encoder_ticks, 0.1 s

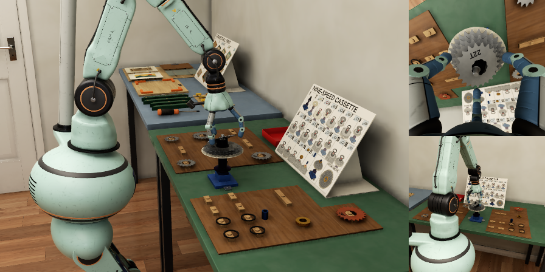R joints 20 9 128 -1 31 -49, 353 -144 163, 9 -8 -99, 86 51 3, 102, tips 0 -59 147, 51 30 147, -51 30 147. Torso joints 291. Base. Camera -362 -1550 718, 40 86 -33, 91 -42 -1
2276,2145,3500,2037,2403,1485,102,0,-59,147,51,30,147,-51,30,147,291,0,0,2048

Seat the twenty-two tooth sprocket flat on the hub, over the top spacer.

2281,2143,3486,2049,2432,1470,103,0,-59,147,52,30,147,-52,30,147,291,0,0,2048
